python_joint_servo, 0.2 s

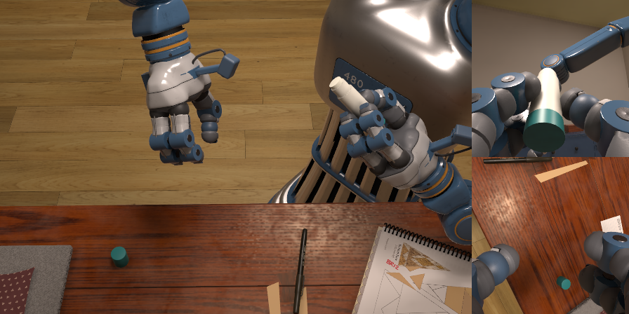R joints 0 47 10 78 6 45 -24, 602 -24 976, 16 54 -83, 88 31 37, 46, tips 0 -35 116, 16 34 117, -15 34 117. L joints 76 89 65 114 45 54 -64, 450 133 1034, 32 -69 64, -91 -42 0, 11, tips 0 18 115, 16 -16 118, -16 -15 118. Torso joints 146. Camera 868 327 1501, -43 -44 -79, -72 70 0
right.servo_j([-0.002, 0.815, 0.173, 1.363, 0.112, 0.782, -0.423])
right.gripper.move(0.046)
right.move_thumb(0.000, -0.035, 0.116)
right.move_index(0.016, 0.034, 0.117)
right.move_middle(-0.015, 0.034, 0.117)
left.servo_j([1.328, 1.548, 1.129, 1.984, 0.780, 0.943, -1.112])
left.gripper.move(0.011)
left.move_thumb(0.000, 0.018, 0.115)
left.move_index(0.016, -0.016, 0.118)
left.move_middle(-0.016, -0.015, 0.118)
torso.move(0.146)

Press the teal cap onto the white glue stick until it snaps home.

right.servo_j([-0.131, 0.875, -0.021, 1.325, 0.125, 0.672, -0.039])
right.gripper.move(0.047)
right.move_thumb(0.000, -0.036, 0.116)
left.servo_j([1.328, 1.548, 1.129, 1.983, 0.780, 0.944, -1.111])
left.gripper.move(0.000)
left.move_thumb(0.000, 0.014, 0.114)
left.move_index(0.013, -0.012, 0.116)
left.move_middle(-0.013, -0.012, 0.115)
